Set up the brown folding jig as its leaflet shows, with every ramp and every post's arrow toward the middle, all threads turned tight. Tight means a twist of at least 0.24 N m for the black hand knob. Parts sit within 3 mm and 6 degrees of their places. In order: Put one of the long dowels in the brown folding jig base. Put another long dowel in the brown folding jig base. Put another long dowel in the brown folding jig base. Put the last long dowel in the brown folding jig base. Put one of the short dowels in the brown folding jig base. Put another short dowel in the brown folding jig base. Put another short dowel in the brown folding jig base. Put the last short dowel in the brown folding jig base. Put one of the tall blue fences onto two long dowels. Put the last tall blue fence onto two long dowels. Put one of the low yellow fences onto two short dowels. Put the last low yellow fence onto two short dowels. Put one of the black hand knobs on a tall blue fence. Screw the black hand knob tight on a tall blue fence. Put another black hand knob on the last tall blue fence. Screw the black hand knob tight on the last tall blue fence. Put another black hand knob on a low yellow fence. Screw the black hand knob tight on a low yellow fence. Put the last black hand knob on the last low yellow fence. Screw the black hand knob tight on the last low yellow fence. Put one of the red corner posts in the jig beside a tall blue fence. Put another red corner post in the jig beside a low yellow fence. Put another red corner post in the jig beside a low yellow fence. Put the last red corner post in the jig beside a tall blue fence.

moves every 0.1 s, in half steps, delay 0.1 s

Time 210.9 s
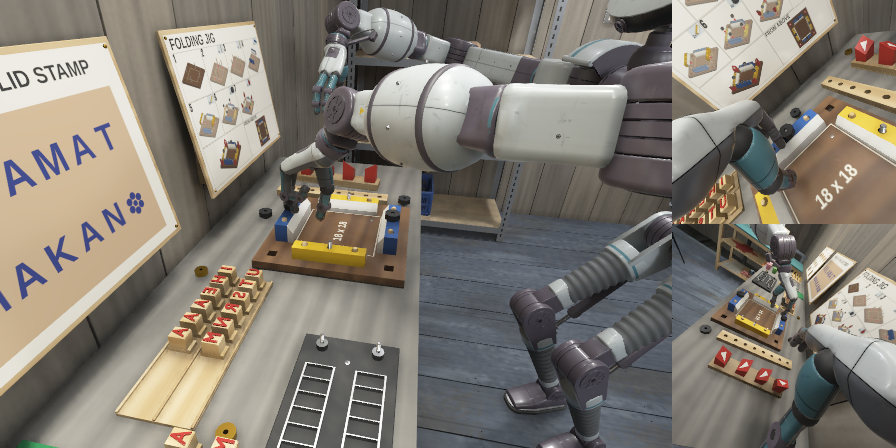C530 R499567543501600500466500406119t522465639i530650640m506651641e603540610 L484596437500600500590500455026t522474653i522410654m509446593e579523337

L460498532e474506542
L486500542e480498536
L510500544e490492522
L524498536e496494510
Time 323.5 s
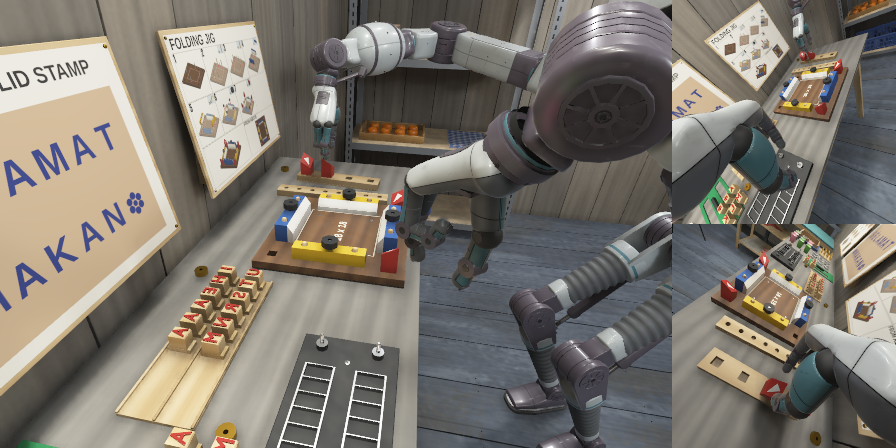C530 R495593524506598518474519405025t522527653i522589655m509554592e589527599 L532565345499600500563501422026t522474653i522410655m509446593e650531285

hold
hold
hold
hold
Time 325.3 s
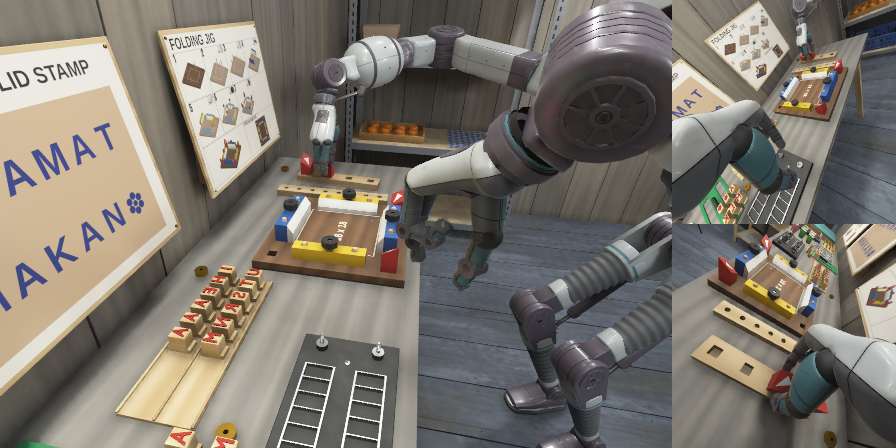C530 R494605524505598519473519406025t522527653i522589655m508554591e588530599 L532565345499600500563501422026t522474653i522410655m509446593e650531285

Ri500496500
Rt499503500i500496500m500501502
Rt499503500i500496500
Rt500498500i501496500
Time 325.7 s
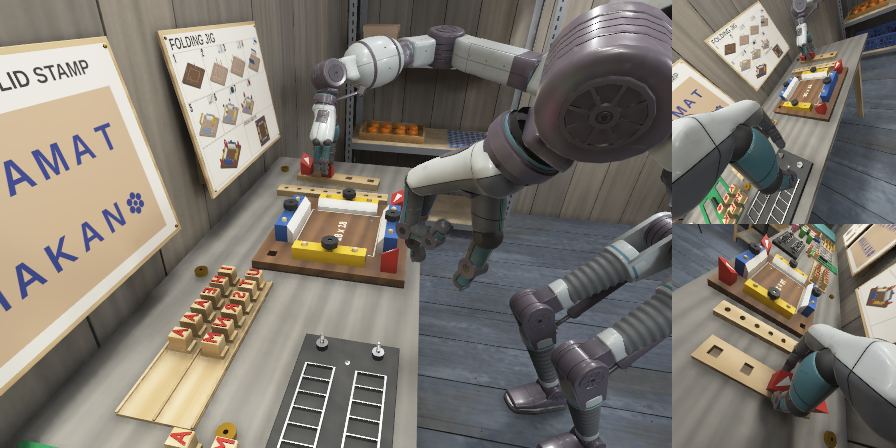C530 R494605524505598519473519406019t521530653i523585655m508554591e588530599 L532565345499600500563501422026t522474653i522410655m509446593e650531285

Ri501495500
Ri500496500
Rt500501500i499500500
Rt501509499i501492498m500500501
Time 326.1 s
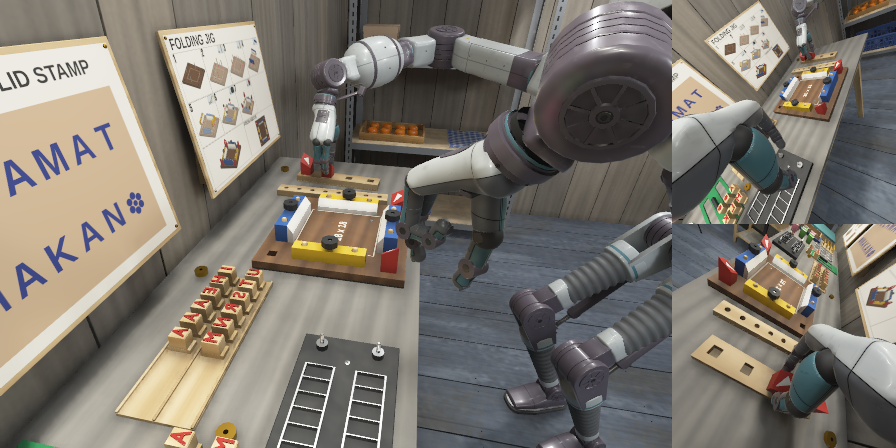C530 R494605524505598519473519406019t521528653i523581655m508554591e588530599 L532565345499600500563501422026t522474653i522410655m509446593e650531285

Rt501518496i502484495m500500497
Rt502522494i504478493m500500496
R502504502m500500496
R502486502t502522494m500500496
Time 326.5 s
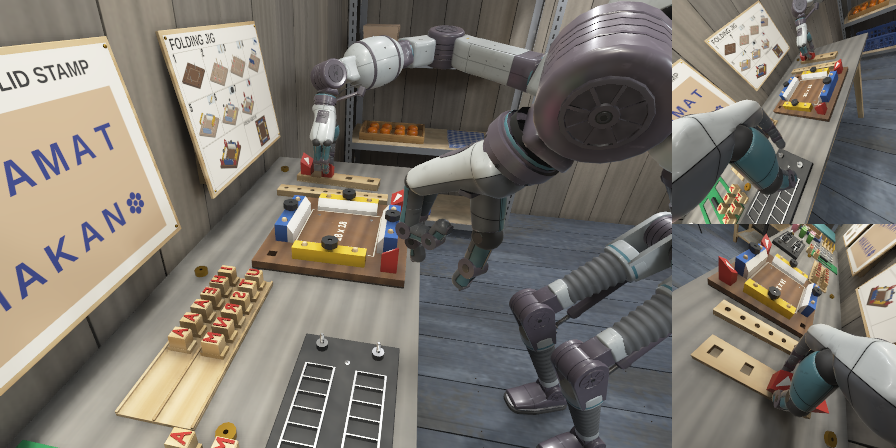C530 R494605524505598519473519406014t522532652i524579654m508554587e588530599 L532565345499600500563501422026t522474653i522410655m509446593e650531285

R500464500i503479493m500500496
R498438494m500500496
R498424484m500500496e494472490
R492424462e482464478
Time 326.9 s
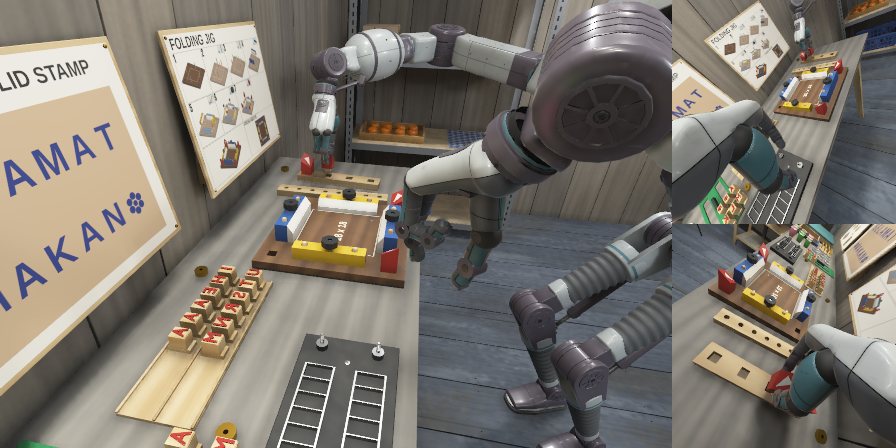C530 R494596524505598518473519406014t521532652i524579654m509554582e589528599 L532565345499600500563501422026t522474653i522410655m509446593e650531285

R486430440500498500500m500501497e468466466
R480454420e458470456
R476476408502498500500e448472444
R477494400e444480438
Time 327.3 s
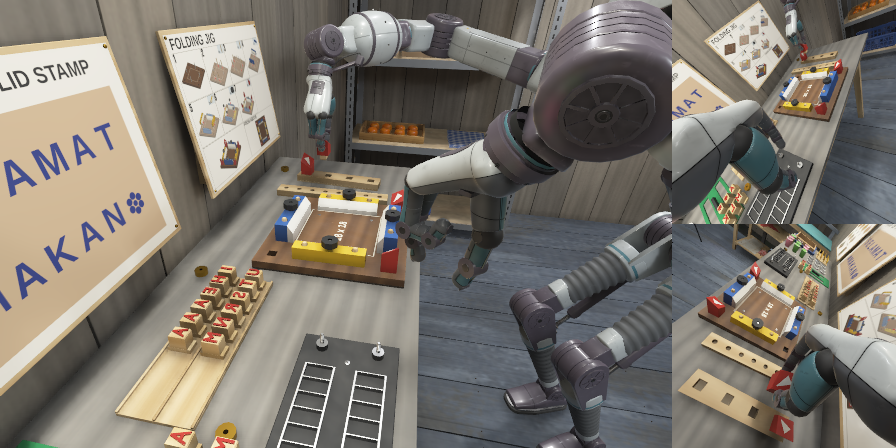C530 R491583509505598519474519405015t521532652i524579654m509555579e583521593 L532565345499600500563501422026t522474653i522410655m509446593e650531285

R477498400500498500500e446488438
R477500400e448484434
R477500400498498500500e450488432
R477500400e452492430
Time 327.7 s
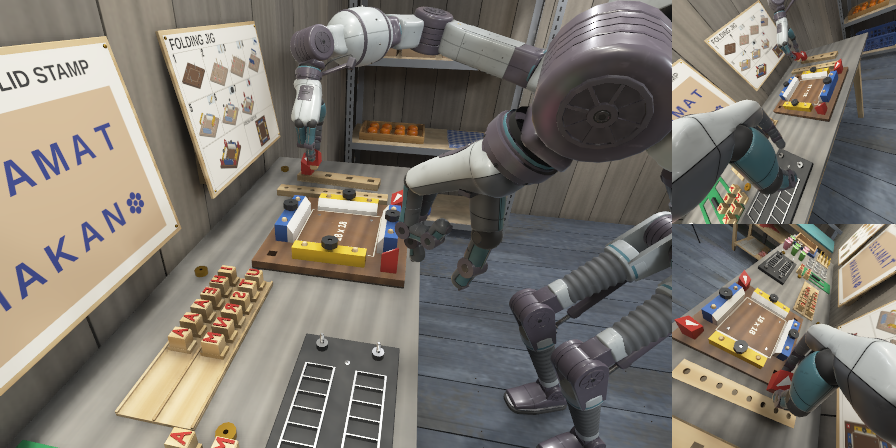C530 R485583487505598519476520405015t521532652i524579654m509555579e570517578 L532565345499600500563501422026t522474653i522410655m509446593e650531285

R477502400500498502500e452492424
R477498400500496502500e458490424
R477500400e458496420
R477500400498498502500e460498418
